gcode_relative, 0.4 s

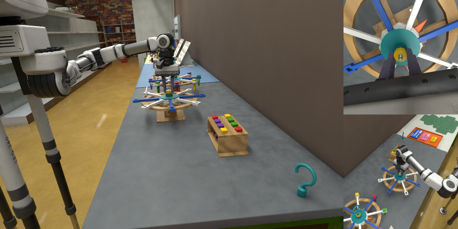R 681 203 136, 0 1 -100, -94 33 0, 25. Base. Camera 497 -791 402, 18 92 -36, 98 -21 -6

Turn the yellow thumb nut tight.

G91 G1 X0.2 Y0.2 Z0.0 A0.0 B0.0 C-3.2 S0.0
